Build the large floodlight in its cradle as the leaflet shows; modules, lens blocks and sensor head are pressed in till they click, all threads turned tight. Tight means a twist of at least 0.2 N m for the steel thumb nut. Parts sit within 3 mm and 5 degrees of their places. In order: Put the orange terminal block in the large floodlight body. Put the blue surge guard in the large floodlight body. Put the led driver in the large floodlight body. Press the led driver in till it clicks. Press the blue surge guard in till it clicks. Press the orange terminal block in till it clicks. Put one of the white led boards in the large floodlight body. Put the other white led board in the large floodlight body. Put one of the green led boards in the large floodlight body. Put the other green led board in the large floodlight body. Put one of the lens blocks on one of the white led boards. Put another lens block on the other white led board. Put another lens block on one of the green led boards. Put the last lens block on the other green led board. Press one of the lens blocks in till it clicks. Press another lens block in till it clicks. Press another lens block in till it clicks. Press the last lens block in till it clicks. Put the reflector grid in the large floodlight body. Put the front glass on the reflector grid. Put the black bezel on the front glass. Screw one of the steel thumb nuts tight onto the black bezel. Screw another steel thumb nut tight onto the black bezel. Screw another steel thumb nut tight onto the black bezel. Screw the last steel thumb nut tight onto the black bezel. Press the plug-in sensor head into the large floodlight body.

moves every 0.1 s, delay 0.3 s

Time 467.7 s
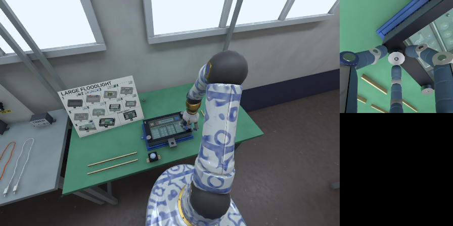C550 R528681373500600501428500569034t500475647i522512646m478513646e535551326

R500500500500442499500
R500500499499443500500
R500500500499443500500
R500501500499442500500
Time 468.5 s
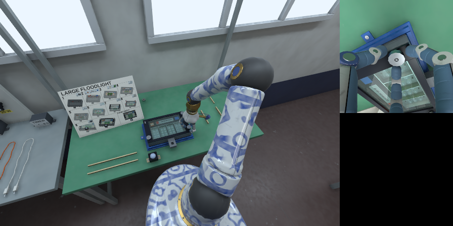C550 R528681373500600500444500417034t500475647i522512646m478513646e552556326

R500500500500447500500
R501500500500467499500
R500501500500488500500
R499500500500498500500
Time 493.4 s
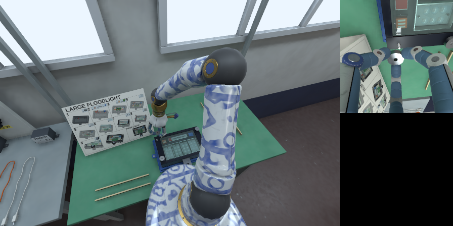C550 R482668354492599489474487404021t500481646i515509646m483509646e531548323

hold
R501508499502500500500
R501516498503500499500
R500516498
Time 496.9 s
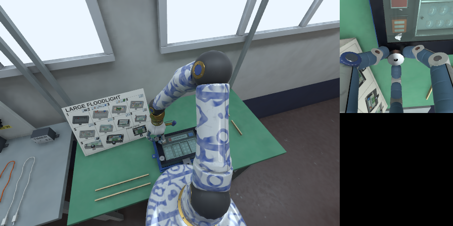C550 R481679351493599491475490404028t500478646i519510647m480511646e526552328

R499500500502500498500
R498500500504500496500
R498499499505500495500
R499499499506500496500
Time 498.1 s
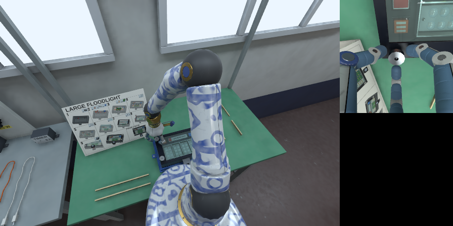C550 R481679351500600500479500402035t500475646i522513647m478513646e518550324

R500500500500466500500t500504500i495497500m504498500
R500500500500492500500t500504500i495497500m504498500
R500500499500523500500t500502500i495497499m499500500
R500500500500546500500t500503499i495497497m504498498
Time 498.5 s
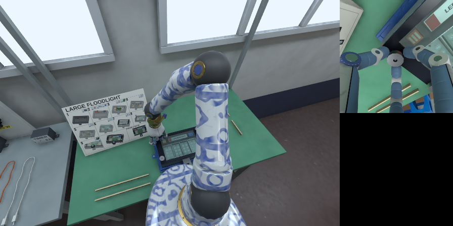C550 R481680351500600500556500417025t500479646i517510647m482510646e525553328

R499500500500556500500t500507496i490495494m509494495
R499499500500558501500t500511495i486494492m514491493
R499499501500557501500
R499499501500557500500t500509496m512490494
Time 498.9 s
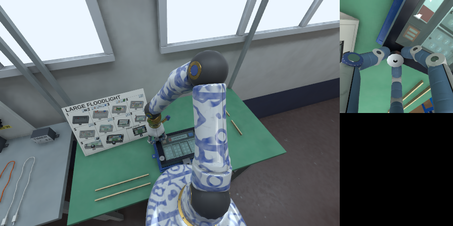C550 R481680351500600500517500401022t500480647i516508647m483511646e523552327

R500498501500557500500i486494493m511490494
R500498501501557500500
R500499501500558500500i485494493m510489493
R500498502500557500500
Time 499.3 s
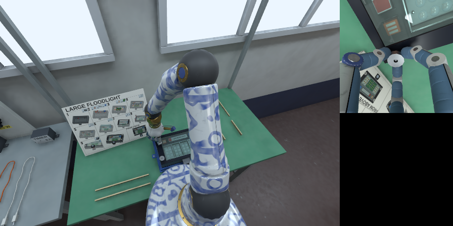C550 R481680351500600499436499423021t500481646i516508646m485511646e516549323

R500498502500557500500
R501498501500558500500
R501498501500558500500
R501498501500558500500
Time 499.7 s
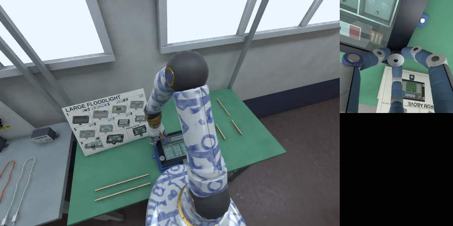C550 R481680351500600499400500500021t500481646i516508647m485510646e509548319

R501498501500557500500
R501498501500558500500
R501498501500557500500
R501498500500557500500i486495493e482501488
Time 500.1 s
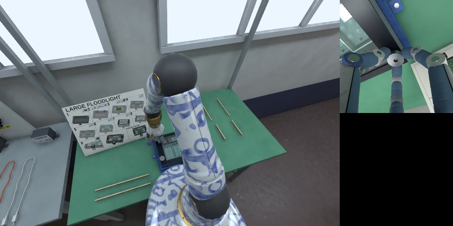C550 R481680351500600499436500577021t500481646i515508647m485510646e503548316

R501498500500557500500
R501498500500557500500
R501498500501557500500
R500498499501557500500
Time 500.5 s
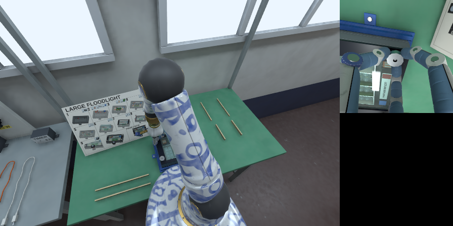C550 R481680351500600499517501599021t500481646i515508646m484509646e495548312

R500498499500557501500
R500498499500557501500
R499498499500557500500
R499498499500557500500i489493494m511489493
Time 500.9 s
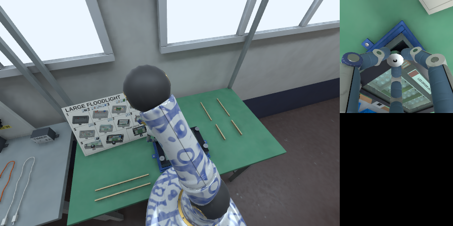C550 R481681351500600500586500550021t500481646i514509646m483509646e488549307

R499498500500557501500
R498498500500557501500
R498497500500557501500
R498498500500553500500
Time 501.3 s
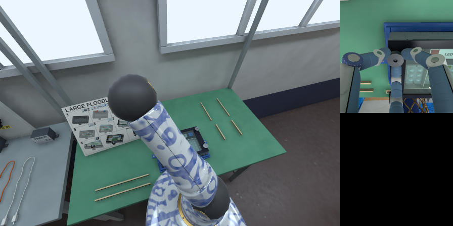C550 R481681351500600500594500466021t500481646i514510646m483510646e481552303

R498498501500533500500i488491493
R498498501500512500500
R498498501
hold
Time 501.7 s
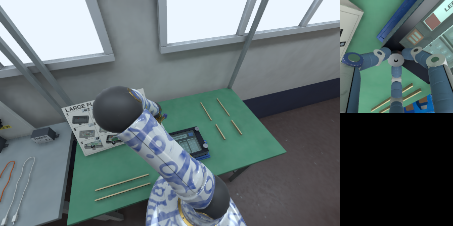C550 R482681351500600499542499409021t500482646i514510647m484510646e474556299

R500500500500500500500
hold
hold
hold
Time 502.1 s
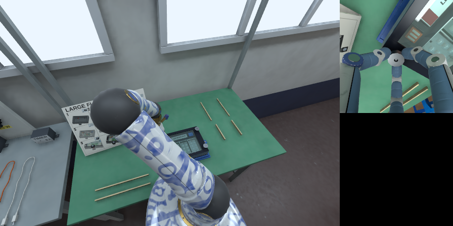C550 R481681351500600499537499407021t500482646i515510647m484510646e472556298

R500500500500500500500
hold
hold
hold
R500499500500502500500m511490493
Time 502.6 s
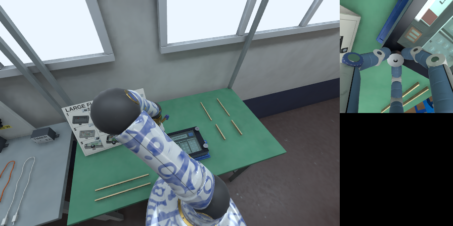C550 R482681351500600500535499406020t500481646i514509646m484510646e472556298

R498498501500521501500t500504498i494496497m505495497
R497497502500535501500t500499500i500501500m499500500
R498497502500506500500i501500500m499500500
R499499501500466499500t500498500i500500499m498500500
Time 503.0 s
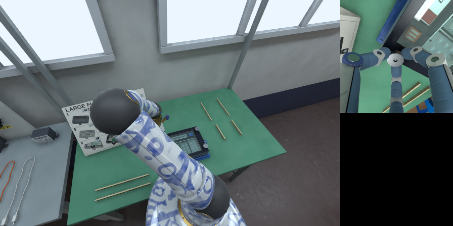C550 R482681350500600500529500404021t500481646i514509646m484510646e472556298

R501500500500446499500t500497500i499499499m498501500
R501500500500441499500t500496500i501499499m497502500
R500500500500441500500i502500499
R500500500500442500500t500499500
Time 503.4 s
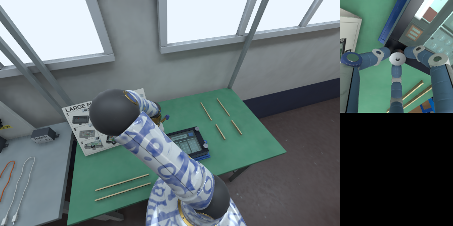C550 R481680351500600500539500408026t500480646i518512647m482511646e472556298

R501500500500443499500
R501500500500443499500t500499500i502502500m499500500
R500500500500443500500i502501500
R500499500500443500500m499500500
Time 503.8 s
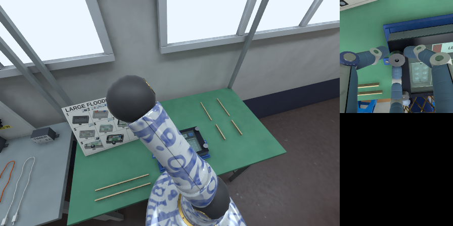C550 R481680351500600500596500473030t500477646i519511646m480512646e480552302

R500499499500443499500
R501500500500443499500
R501500500499443499500
R500500500499442500500
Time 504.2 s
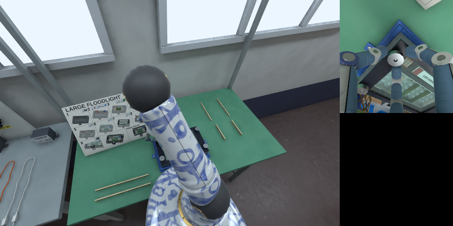C550 R481680351500600500583500556033t500476646i521512646m479512646e488549307

R500500500500443500500
R501500500500443500500
R500500499500443499500
R500500500500443499500
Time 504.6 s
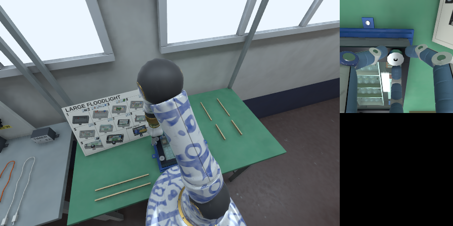C550 R481680351500600500510500599033t500476646i521512646m479512646e495548311

R500500500499443500500
R501500500499443500500
R501500500500443500500
R500500499500443500500
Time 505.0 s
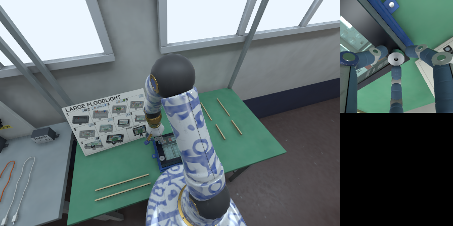C550 R481680351500600500430500572033t500476646i521512646m479512646e501547315

R500500499500443499500
R500500500500442499500e512502507
R500500500500443500500
R500500500500443500500
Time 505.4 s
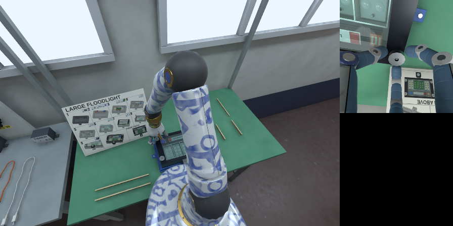C550 R481680351500600500400500493033t500476646i521512646m479512646e509548319

R501500500500443500500
R501501499499443500500
R500501499499442500500
R500500500500447500500
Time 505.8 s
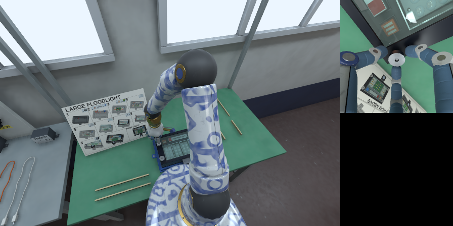C550 R481680351500600500441500419033t500476646i521512646m479512646e515549322

R500500500500467500500
R500500500500489500500
hold
hold
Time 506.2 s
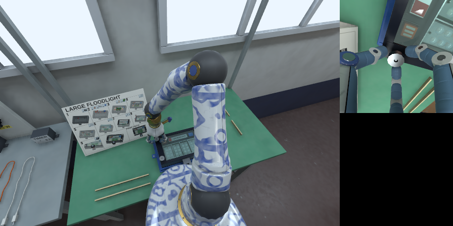C550 R481680351500600499517499402033t500476646i521512646m479512646e522552327

R500499499500476500500t500501500i498499500m502499500
R500499499500451500500t500503500i497498500m504498500
R501499500500442500500i497498500
R500500500500446500500t500503501i496498500m504497500
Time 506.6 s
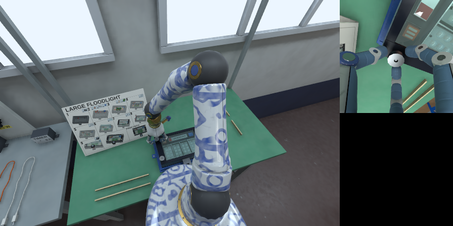C550 R481680351500600500526500403033t500476646i521512646m479512646e523552328

R500500500500466500500t500503501i496498500m504497500
R500500500500492500500t500504500m504497500e507505504
R500500500500523500500t500501500i500499500m501500500
R500500500500546500500t500505498i495497497m505497497
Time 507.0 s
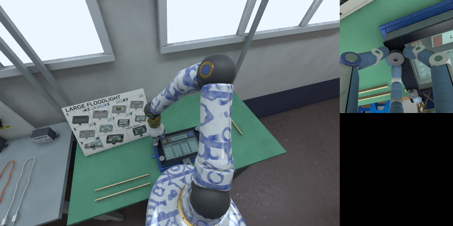C550 R481680351500600500587500451025t500479646i518510646m483510647e530556331

R499500500500556500500t500509496i490494495m510493494
R500500500500558500500t500512494i487493493m513490492
R500499501500558500500t500511495i488493494
R500499501501558500500
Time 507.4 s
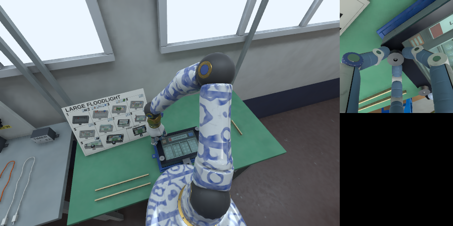C550 R481680351500600500560500420022t500480647i516509646m485510647e529555331

R500499501501558500500
R500498501500558500500m512489493
R500498501500557500500
R501499501500558500500
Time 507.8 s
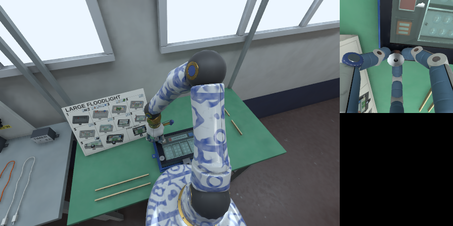C550 R481680351500600500476500403020t500481646i515509646m485510646e522551327

R501498501500558500500
R501498501500557500500
R501498501501557500500
R501498500501558500500
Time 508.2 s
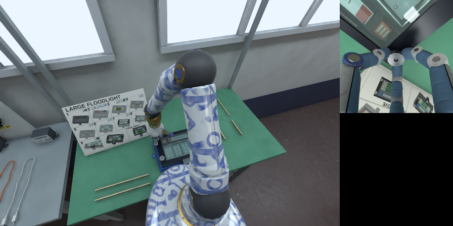C550 R481680351500600499410499456020t500481646i515509646m486510646e514549323

R501498500500558500500m510488493
R501498500500558500500
R501498500500557500500
R500498500500558501500
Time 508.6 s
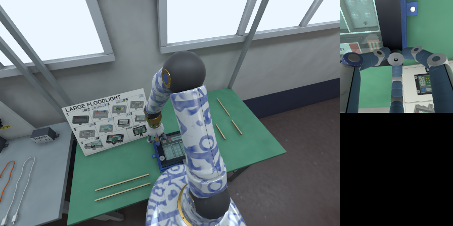C550 R481680351500600500409500541020t500481646i515509646m486510646e507548318

R500498500500558501500
R500498500500558500500
R500498500500557500500
R500498500500557500500i491494495
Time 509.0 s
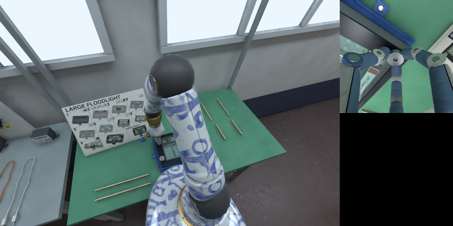C550 R481680351500600500474500596020t500480647i515509646m485509646e501548315

R500498499500557501500
R499498500500557501500
R499498500500557500500
R498498500500557500500
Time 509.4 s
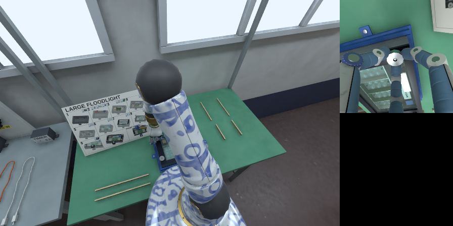C550 R481681351500600499557501582020t500480647i514509646m484509646e494548311

R498498500501558500500
R498497500501558500500i492492495
R498498500500557501500
R498498501500558501500i492491495m513488492
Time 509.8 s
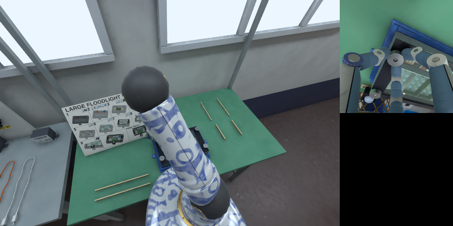C550 R481681351500600499600500509020t500481646i514510646m484509647e487550307

R499497501500557500500
R498497501500553500500e479510486
R498498502501533501500
R499498502501511500500
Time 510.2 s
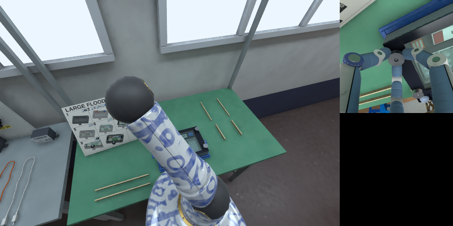C550 R481681351500600499570499429021t500482646i515510646m485510647e480552303

hold
hold
R500500500500500500500
hold
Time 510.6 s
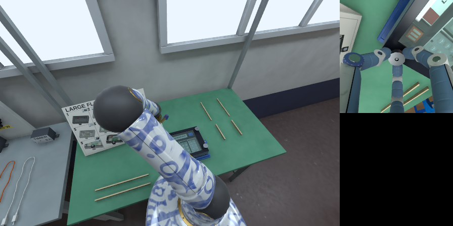C550 R481681351500600500536500407021t500482646i516510647m486511647e474555299

hold
hold
R500500500500500500500i489492494m510486491
hold
hold
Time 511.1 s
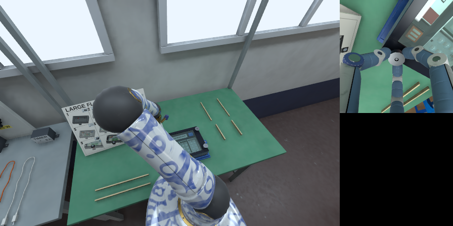C550 R481681351500600500535500406020t500482646i516510646m486511646e474556299

hold
R500499501500502500500i490493495m511489493
R499498502500521501500t500505498i495496498m505494497
R499497502500535501500t500499500i500499500m500499500
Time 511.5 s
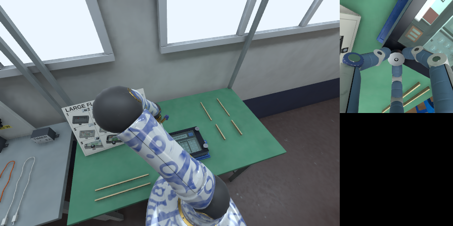C550 R481681350500600500535500406020t500482646i516510646m486510646e474556299

R499497502500505500500i501500500m499500500
R500499501500465499500t500498500i501500499m498500499
R501500501499446499500t500497500i500499499m498500499
R501500500499442499500t500496500i501499499m497501500
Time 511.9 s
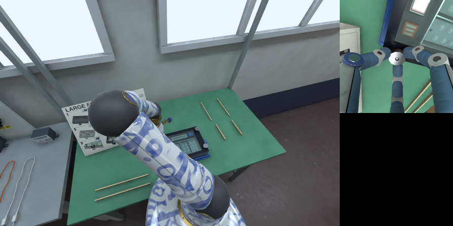C550 R481680351500600500506500400023t500481646i518511647m485511647e472557297

R501500500500441499500i502500499m497502500
R501500500500442500500t500498500
R501500500500443500500i501501500
R501500500500443500500t500499500i501501500
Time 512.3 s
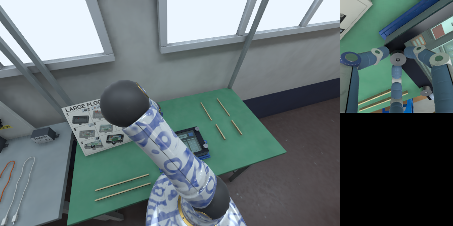C550 R481680351500600499575499434028t500478646i519512647m481511646e477554301

R500499499500443500500m499500500
R500500499500443499500
R500500500500443499500t500499500
R500500500500443500500i501500500
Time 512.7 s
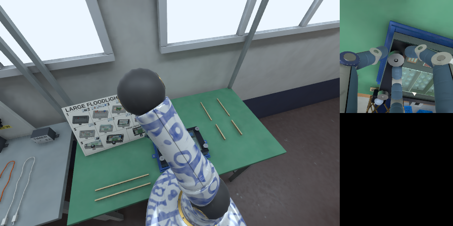C550 R481680351500600500599500515032t500476646i520512646m480513646e485550306

R501500500500442500500m499500501
R501500500500443499500
R500500500499443499500
R500500500499442500500
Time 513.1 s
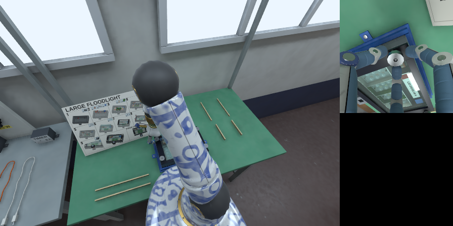C550 R481680351500600500551500586033t500475646i521513646m479513646e492548310

R501500500500443500500
R500500499500444500500
R500500499500443499500
R500500500500443499500
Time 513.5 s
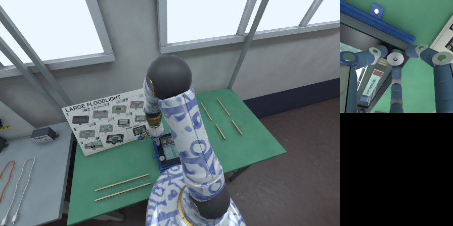C550 R481680351500600500467500594034t500475646i522513646m478513647e499548314

R500500500500443500500
R500500500499443500500
R501500500499443499500
R501500500500443500500
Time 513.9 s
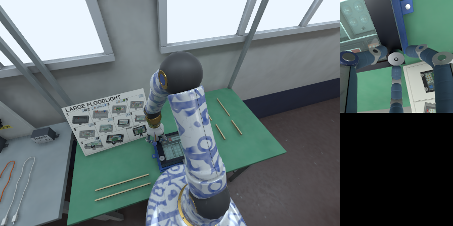C550 R481680351500600500407500536034t500475646i522513646m478513647e506548317

R500500500500443500500
R500500499500443500500
R500500499500443500500
R501500500500443500500
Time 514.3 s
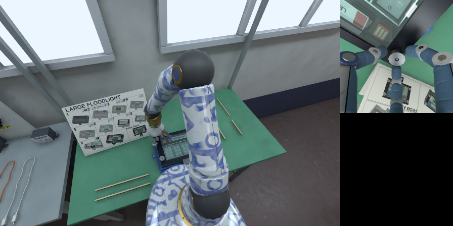C550 R481680351500600500413500451034t500475646i522513646m478513647e513549322

R501500500500443500500e514506508
R500500500500447500500
R500500499500467500500
R500500500500489500500
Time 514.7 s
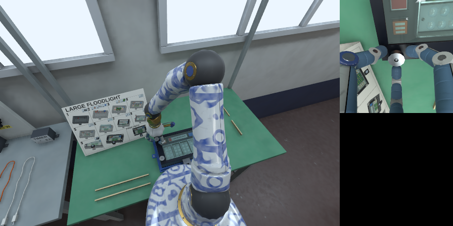C550 R481680351500600500481500402034t500475646i522513646m478513647e520551326

R500500500
hold
R501500500500496500500t500502501i499499501m503498500
R500500500500476500500t500504501i497498501m505497500
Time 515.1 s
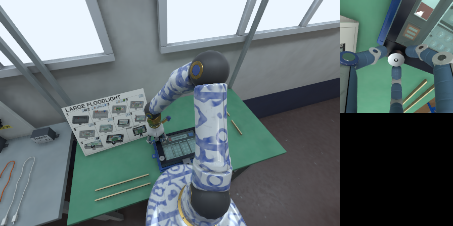C550 R481680351500600500522500402034t500475646i522513646m478513647e524552328

R500500499500454500500t500504500
R500500500499444500500t500506500i495497500m505497500
R501500500499445500500t500506500i495497500m505497500
R501500500500466500500t500500499i495497500m503498500
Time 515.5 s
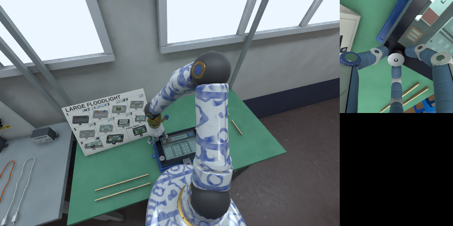C550 R481680351500600500545500411029t500478647i520512647m481511647e525553329

R500500499500492500500t500502499i498498499m503498498
R500501499500523500500t500507496i494496496m509496495
R500500500501546500500t500512495i489494493m512494493
R500499500501556500500t500511496i489495495
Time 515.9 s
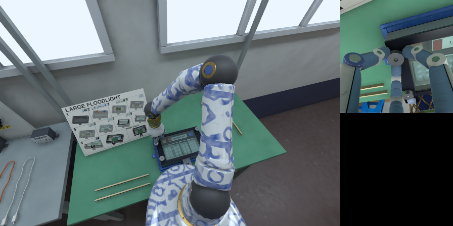C550 R481680351500600500589500454023t500479647i517510648m483509648e532557332

R500499501500558500500t500511496i488494494m511491494
R500499501500558500500t500512495i487493493m512490493
R500499501500558500500i486492493m513489493
R500499500500558500500
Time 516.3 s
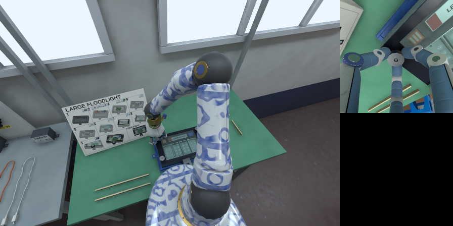C550 R481680351500600500541500409021t500481647i516509646m485510646e527554330

R500499500500558500500
R500499501500558500500i487492493m513489492
R501499501500557500500
R501498501500557500500
